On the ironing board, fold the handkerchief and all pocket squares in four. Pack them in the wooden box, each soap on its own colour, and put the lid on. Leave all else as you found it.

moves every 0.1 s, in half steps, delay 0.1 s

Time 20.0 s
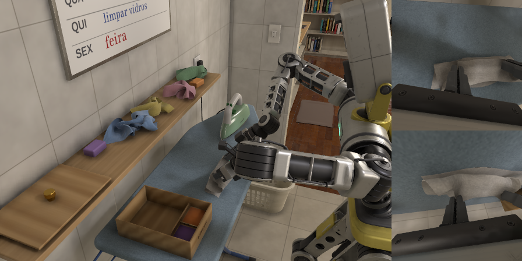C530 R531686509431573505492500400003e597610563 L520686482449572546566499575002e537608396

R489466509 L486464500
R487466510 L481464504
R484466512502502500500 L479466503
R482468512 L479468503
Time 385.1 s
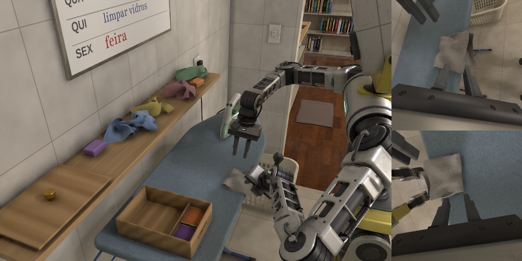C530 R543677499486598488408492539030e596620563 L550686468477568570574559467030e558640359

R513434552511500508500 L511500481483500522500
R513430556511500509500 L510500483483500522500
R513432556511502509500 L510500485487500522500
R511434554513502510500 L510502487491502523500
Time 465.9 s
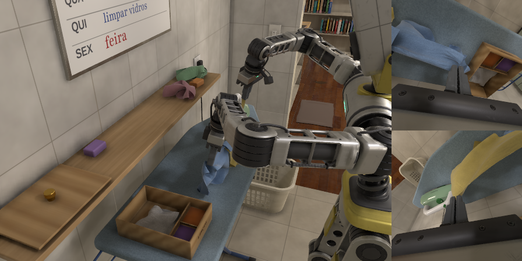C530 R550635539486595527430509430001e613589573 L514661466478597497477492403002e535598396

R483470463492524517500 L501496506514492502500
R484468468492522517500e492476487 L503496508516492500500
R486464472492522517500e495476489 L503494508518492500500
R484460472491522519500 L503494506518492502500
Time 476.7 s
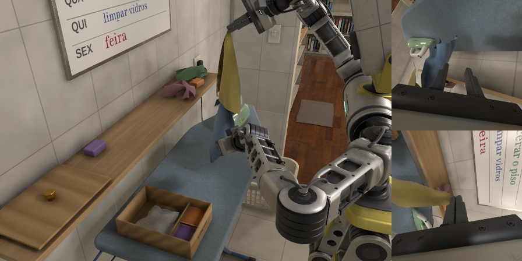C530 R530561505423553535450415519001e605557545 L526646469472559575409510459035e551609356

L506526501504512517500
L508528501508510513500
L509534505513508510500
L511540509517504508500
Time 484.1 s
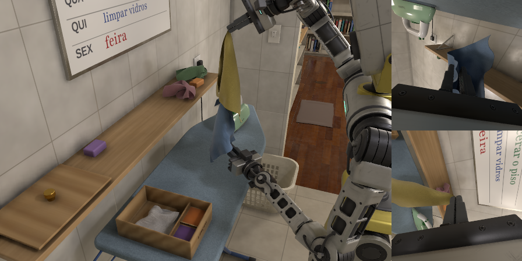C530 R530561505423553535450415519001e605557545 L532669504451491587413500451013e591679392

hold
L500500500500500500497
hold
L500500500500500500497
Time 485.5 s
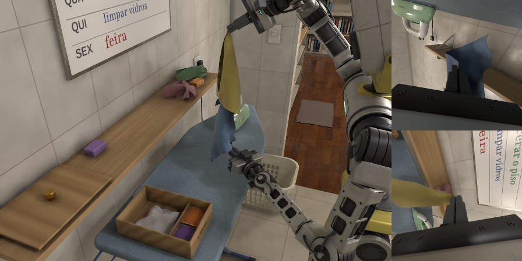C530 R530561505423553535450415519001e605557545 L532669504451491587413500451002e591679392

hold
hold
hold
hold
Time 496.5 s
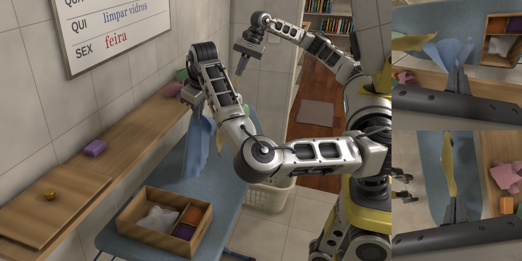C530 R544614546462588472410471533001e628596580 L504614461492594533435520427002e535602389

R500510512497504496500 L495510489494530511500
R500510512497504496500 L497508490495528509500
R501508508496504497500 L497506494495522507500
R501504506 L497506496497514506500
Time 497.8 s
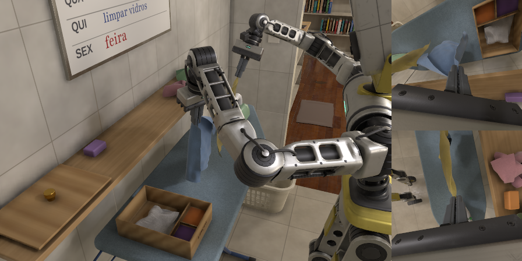C530 R544617549464588471410475537001e629597580 L503617458491595531416509446002e536604387

hold
hold
hold
hold
R497496496498502498500 L503496504500496498500
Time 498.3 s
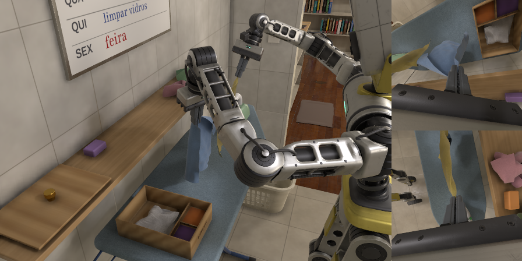C530 R544617549464588471410475537001e629597580 L503617458491595531416509446002e536604387

R491494491498504498500 L508492513503490494500
R486490486496506499500 L513488522507484493500
R484486484496508499500 L517486526509480491500
R483484480496508497500 L518486531509476489500
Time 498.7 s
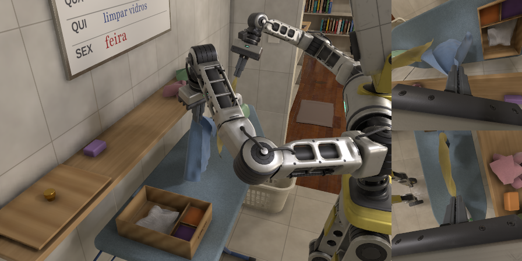C530 R542616547464588470411477540001e627596579 L505616461492594532421514441002e535603389

R481486479494510497500 L520486533510474487500
R479486479494510497500e481484489 L520488535512474487500e497494510
R480486481494510497500 L518490535512474487500
R480488481494510497500 L518492533510474487500
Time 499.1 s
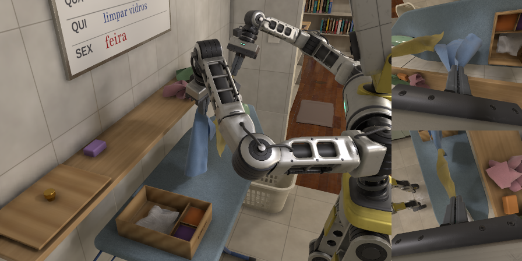C530 R538613543463588469414480547001e622594578 L509613468494592538435525428002e535602392

R480490481494508497500 L518494533508474487500
R480492483496510497500 L516494530508472487500
R482494482496510497500 L514496530508472487500
R482496484494510497500 L512498530508474485500
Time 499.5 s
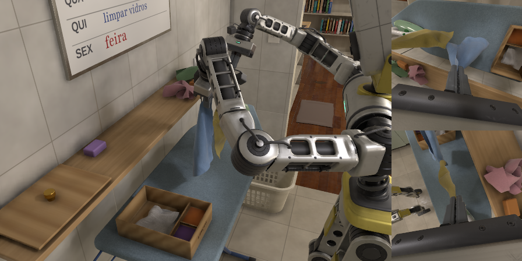C530 R534610539463587469417484554001e617591575 L513611475494590542454535419002e535602395

R482496485495508495500 L510500530506474483500
R481500487495508493500 L510500530502474482500
R481500487495510493500 L512502530501476480500
R481502489495510493500 L512506530501476478500
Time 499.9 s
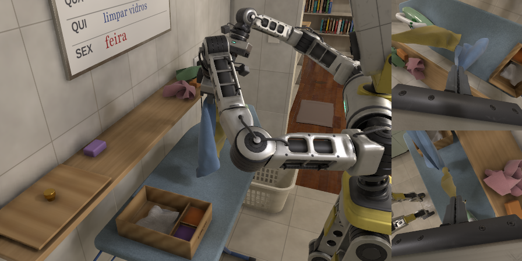C530 R530609536464588468420489560001e613590573 L515611481497589545476543413002e534602399

R481502489495508493500 L512510530499476478500
R481504489495508493500 L512512532497476477500
R481504491495510493500 L514512532497476475500
R483504492495510493500 L514514530499476476500
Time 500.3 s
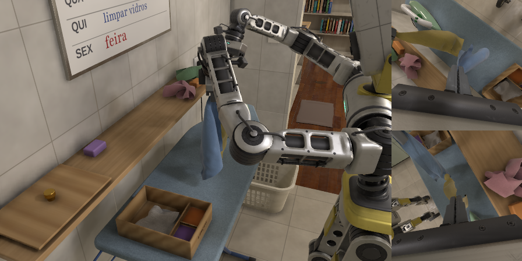C530 R525610533466588467424496565001e608589570 L518613488504590544500544410002e534602406

R483504492495508493500 L512518530499476476500
R483506492497508494500 L510520528497478477500
R483506492497508494500 L511520526497478477500
R485506492495508493500 L509522523499478478500
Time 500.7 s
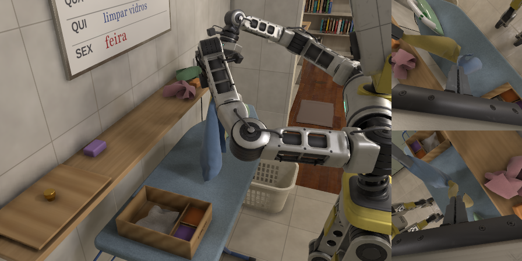C530 R522611532469589466429502570001e604589567 L521616495512589544523540411002e534604412

R485506490495508493500 L508524519499480480500
R487506488497508496500 L506524515499482480500
R490508487497508496500 L504526513500482482500
R492508487499506496500 L503528506502484486500e499520490
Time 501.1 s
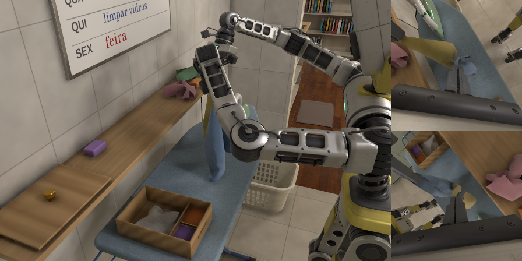C530 R518612530471589465433508574001e600589565 L523622499520587545543533416002e535608415

R494510485498506498500 L504530503503490492500e498516482
R494512485500506500500 L504538499504494497500e499526478
R494514485500506500500 L506546497504494501500e501540476
R494516483500504500500 L509554495506496503500e502542472
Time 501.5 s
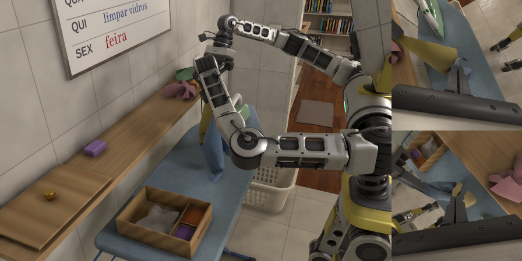C530 R517614527471589465437510577001e599589564 L524627500522585548552532420002e535612412

R494520483502504500500 L511558493505498505500
R494522485502504500500 L511562491505498505500
R494522485502504502500 L513564490505498505500
R492522485502504502500 L515564490505498505500
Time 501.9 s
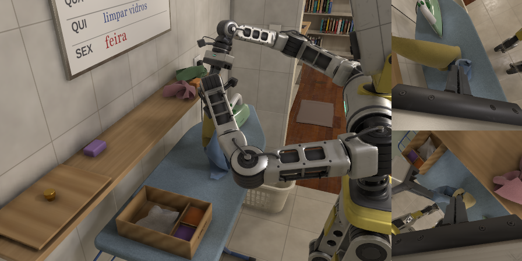C530 R515619523470589467440509579001e598590563 L526641499518583552553536424002e535622405

R492522485502504502500 L515562490507498507500
R494522483502504502500 L516560488507500507500
R494520483504502503500 L516554488505500507500
R494518483504502503500 L518550484505500505500
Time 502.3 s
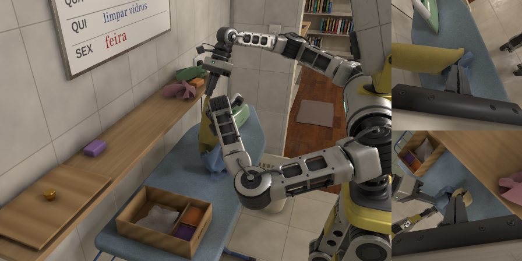C530 R514624520467589469442507581001e597592563 L529655496514581557552543426002e538631398

R496520483504502503500 L519548480503498504500
R496520483506502503500 L519548476503498506500
R496518483 L522546473505500507500
R496518483504500503500 L522544469505500505500
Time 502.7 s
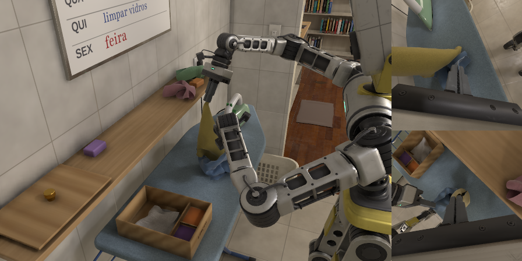C530 R513628516465590473443503582001e596593562 L533666492510580559551547428002e541637390

R496520483506500503500 L522544469503498504500
R496522483506502501500 L522544469503498504500
R496522481506502501500 L525542467505500505500
R499522480508500503500 L525540467507500505500
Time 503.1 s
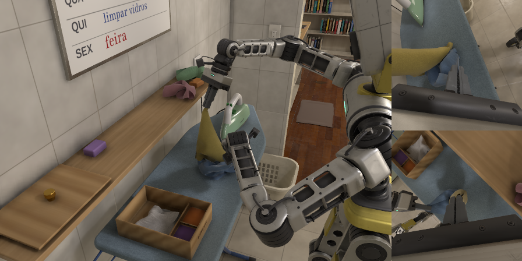C530 R512632512464590476444499583001e594593560 L538675485506578562550552430002e547642380

R501522478508498501500 L524540469507500505500
R503524476508498501500 L524540469507500507500
R507524475510498501500 L524538469507500507500
R512524473510498501500e490492487 L526534469507500505500
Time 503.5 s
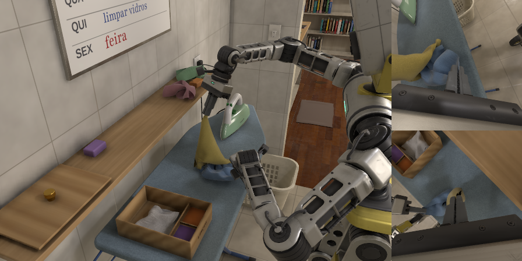C530 R512637508463591481443494582001e592594558 L543684478503575567547558433002e553646370

R512522473508498501500 L524530471507500505500
R509518479506500501500 L517524478505500505500
R506514485504500501500 L512516485504500503500
L507508493
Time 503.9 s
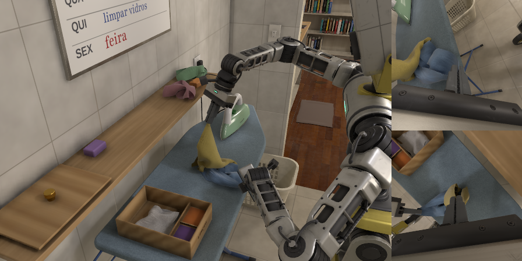C530 R514642502463592487442488581001e590593556 L548691472500571570545563437002e560647362

hold
L500500498500500500500
hold
R500500500 L500500500
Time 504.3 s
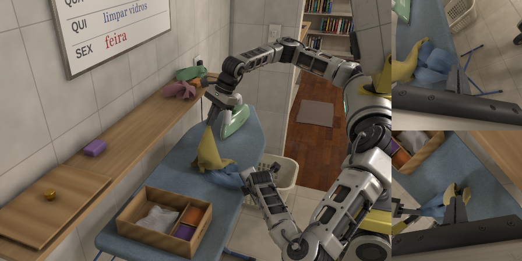C530 R514643501463592487442487580001e589593555 L549692471500570571545564437002e561646361

hold
hold
hold
hold
L500500500500500500533
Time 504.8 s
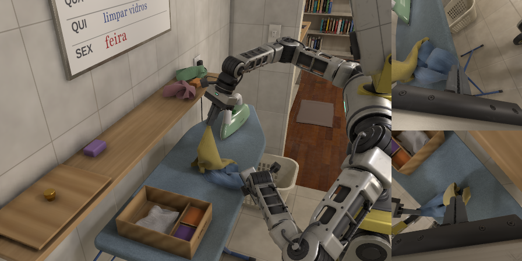C530 R514643501463592487442487580001e589593555 L549692471500570571545564437002e561646361

hold
hold
hold
hold
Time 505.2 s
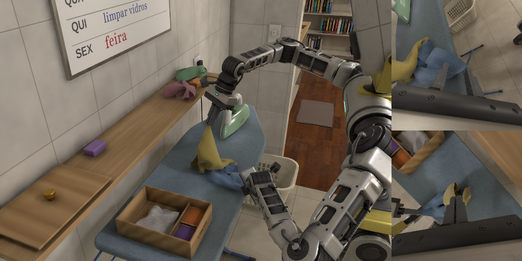C530 R514643501463592487442487580001e589593555 L549692471500570571545564437035e561646361

hold
L500498498
L499492494
L500486488
L500478482
L499474476
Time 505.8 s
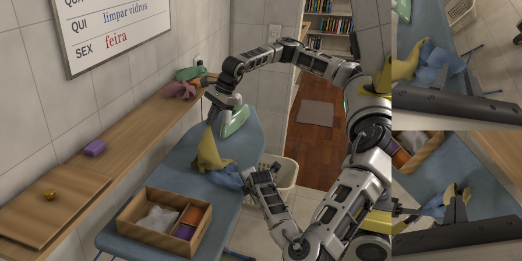C530 R514643501463592487442487580001e589593555 L549690470500570571545564437035e561645360

L500478472500498502500
L502482468501498504500
L504486466501496508500
L503490464501494510500
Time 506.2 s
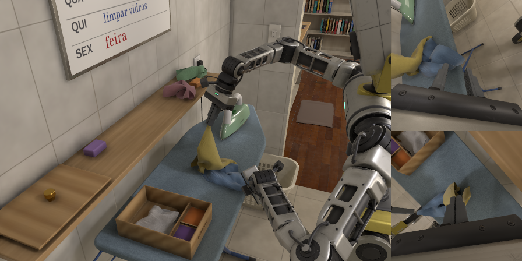C530 R514643501463592487442487580001e589593555 L549685463498570571544565438035e563640354

L505492462500494512500
L505494460502494512500
L507494459502494512500
L509494459500494514500
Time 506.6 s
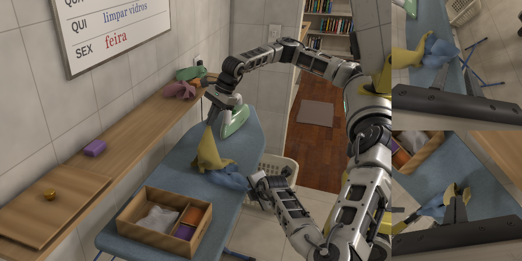C530 R514643501463592487442487580001e589593555 L550683455488569572541569440035e569634346

L511496461500492514500
L511498465502494512500
L508498473501496508500
L504498482499496506500
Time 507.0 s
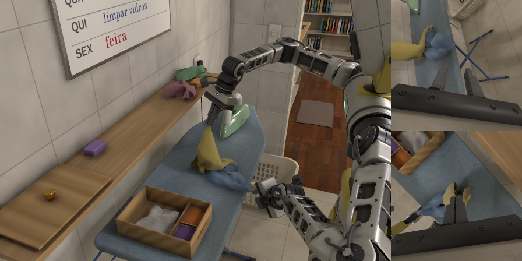C530 R514643501463592487442487580001e589593555 L552682447478566572537573443035e575626339

hold
hold
hold
R506504499504500501500 L500502500
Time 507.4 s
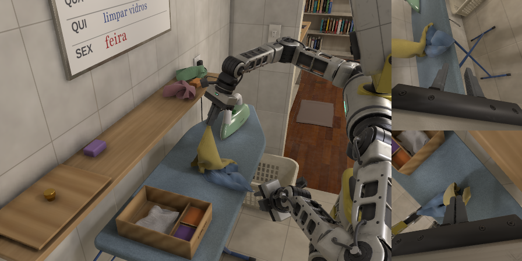C530 R514643501463592487442487580001e589593555 L553682444475566571536574444035e577623337

R515508496510500501500 L500502498
R523512493514500502500 L499502496
R527516491516500502500 L499502496500502500500
R531522492518502502500 L499502496
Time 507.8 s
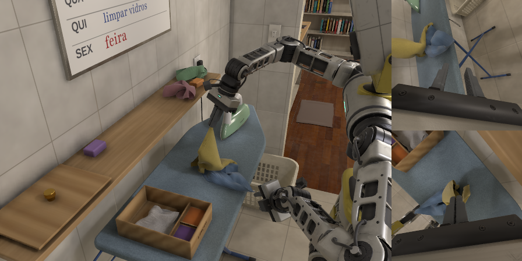C530 R517645500462592493442482579001e589592555 L553682444475566571536574444035e577623337

R534522490520502503500 L499502496502500502500
R534524488520500503500 L499500496
R534524488520500503500 L499500496500500502500
R532526488516500502500 L499502496
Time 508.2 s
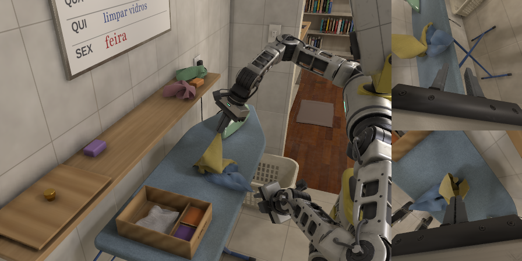C530 R524650498460591506443470576001e588590553 L552683443475565572535575444035e578622337

R528526486514500504500 L499502496
R526528483510500503500
R527528481506500501500 L498500498
R525530479504498501500 L498502498500502502500
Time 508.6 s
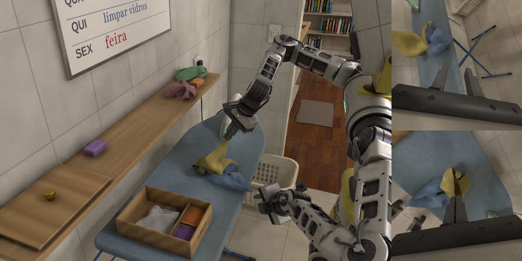C530 R530655495458589516444460573001e585590549 L552683442475565571534575444035e578621337

R521532477504498503500e486506482 L499502496
R521532477502498502500e486506480
R521532475502498502500 L498500498
R520532474 L498500498
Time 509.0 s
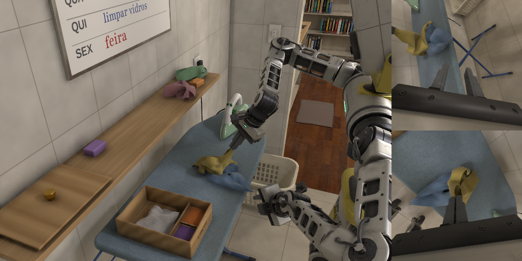C530 R535662490456588518443458571001e582591545 L552683442475565572533575443035e578620336

R520532474502498502500 L499502496
R520532474 L499502496500500502500
R519532476502498502500
R519532476502498502500 L498500498
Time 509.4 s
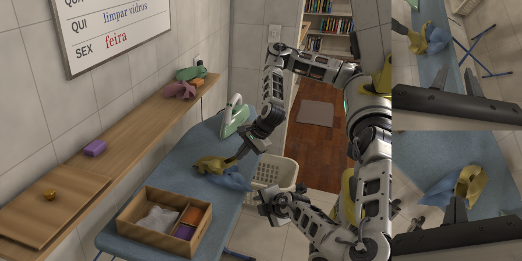C530 R540669484455587518443456570001e579595540 L551683441474565572533575443035e578620336

R521530475502496502500 L499502496
R520530474502496502500 L499502496
R519532476504498503500 L499502496500502502500
R519532476504498503500 L499502496
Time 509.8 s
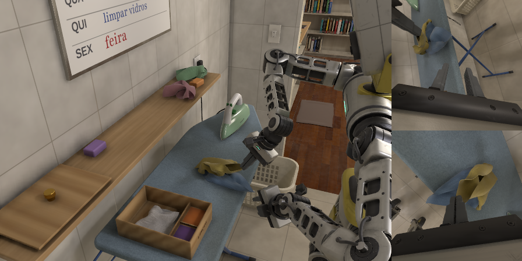C530 R544676479453586518442454568001e576599535 L551684440474565572533576443035e578619336

R519530476502498502500 L499502494
R519530476502498502500 L499502494
R521530477504498503500 L497502494502500502500
R521530477 L497502494
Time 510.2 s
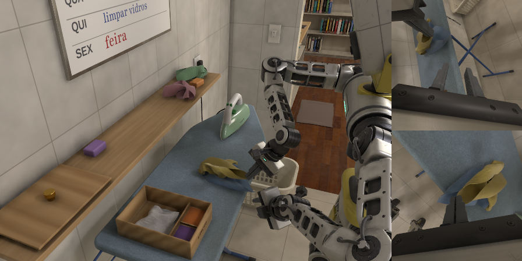C530 R548683474451585519442452566001e573605528 L551684439474565572531576443035e579618336

R519526478502498502500 L497502494500502502500
R514520484 L497502494
R509514489500498500500 L499502496500500502500
R505506495500498500500
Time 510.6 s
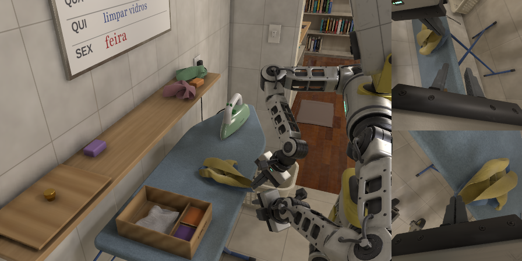C530 R552688469450584520442450564001e572610522 L550684438474564572530577443035e579617335

R502502498
hold
hold
hold
R500500502500500500529
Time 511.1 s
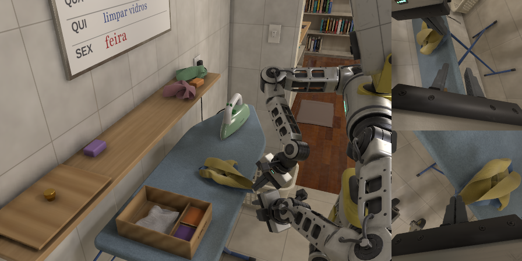C530 R553689468450584520442450564001e572610521 L550685437473564572529577443035e579617335

hold
hold
hold
hold
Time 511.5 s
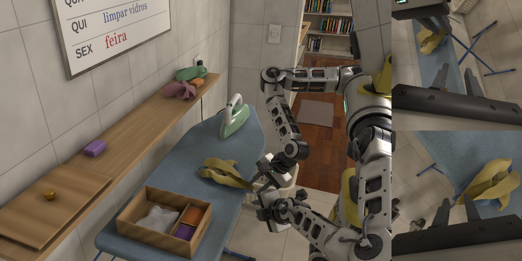C530 R553689468450584520442450564030e572610521 L550685437473564572529577443035e579617335

R502504498
R508506497
R519496492
R526484489
R521476491500498500500e497482492
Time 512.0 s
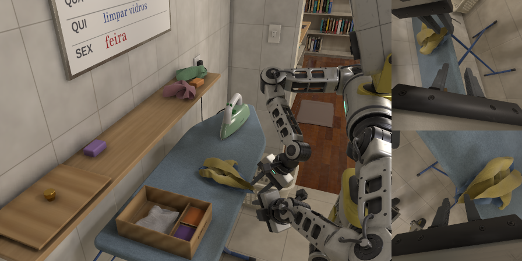C530 R555690468450584520442450564030e572611520 L550685437473564572529577443035e579617335

R515476496498496500500
R510478503494494499500
R507480511492492501500
R508482517492490501500 L500500500
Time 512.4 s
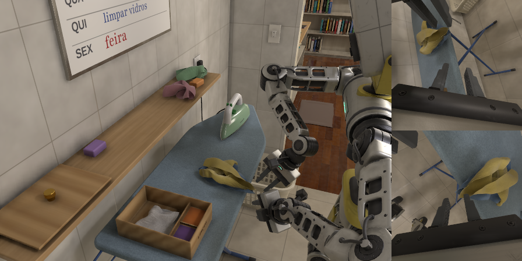C530 R559685467449585517440451563030e572607521 L550685437473564572529577443035e579617335

R509482521490490501500
R510482528490490501500
R513484536490488501500
R517486543490486501500
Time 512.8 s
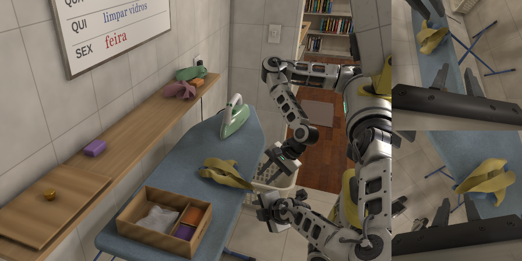C530 R561681471447585506435455562030e575603532 L550685437473564572529577443035e579617335

R516488546488488500500
R516490546488488500500e544480576
R518492547490488499500
R515494538494490499500
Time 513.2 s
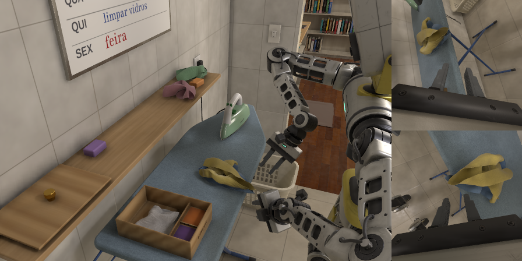C530 R564678481447585494430460559030e583600548 L550685437473564572529577443035e579617335

R510498528496494499500
R504498513
R501500504498500500500
hold
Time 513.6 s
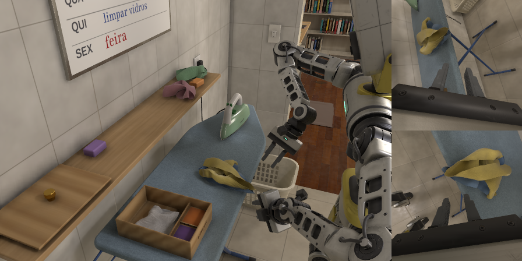C530 R567677487448584488427463557030e590598558 L550685437473564572529577443035e579617335

R500502500500500500500
R500500500500500500515 L500500500500500498510
R499498504498500500500 L500500500503494494500
R501494510494498499500 L500500500506486489500
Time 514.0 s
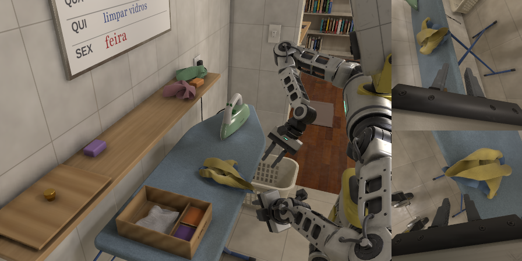C530 R567677487448584487427463557035e591598558 L550685437474564572530577443042e579616335

R502492516490496497500 L502500502511478479500
R501490520489496494500e552498547 L501500504514470474500
R501488522485496494500e567506555 L503500506516464468500
R501486524483494494500e576510552 L503500506517460464500
